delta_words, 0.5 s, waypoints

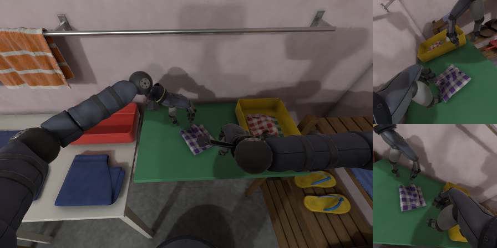R 118 481 310, -13 98 17, 21 -14 97, 34, tips 15 22 124, 21 72 125, 4 72 125, -12 72 122, -27 74 110. L -11 504 437, 14 99 -9, -95 11 -28, 35, tips 15 -23 124, 21 -72 125, 4 -74 125, -13 -74 122, -28 -76 109. Base. Head 0 50. Camera 1417, 0 77 64, 100 0 0

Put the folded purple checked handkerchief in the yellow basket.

R left 66 down 31 away 11 tipaway 1 cw 17 tipleft 1 close 1t500501500i500499500m500500500r500500500l500501500 L left 14 down 18 near 11 tipnear 2 cw 5 tipright 3 close 2t500497500i500503500m500502500r500502500l500502500 B500500500 E501500
